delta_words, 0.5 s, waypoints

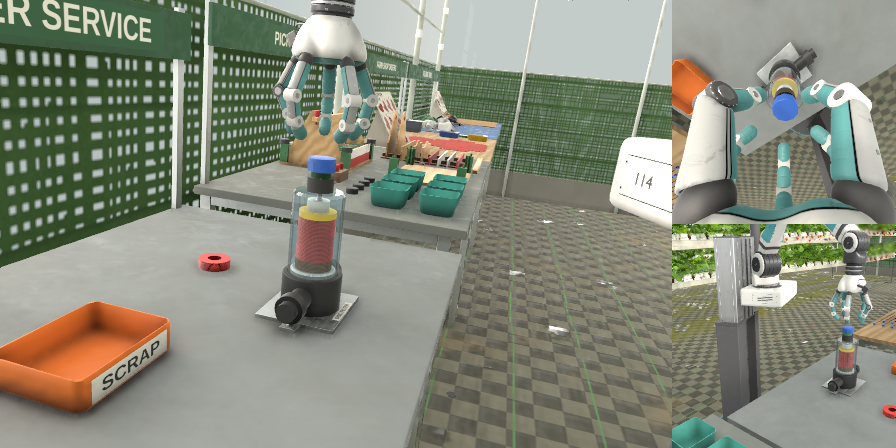R -12 76 777, 0 100 0, 94 0 -35, 74, tips 0 -45 147, 43 -14 147, 26 36 147, -26 36 147, -43 -14 147. Base. Camera 353, 2 27 96, 100 -9 0

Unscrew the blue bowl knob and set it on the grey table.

R right 3 down 10 near 2 close 9t500506500i495502500m497496500r503496500l505502500
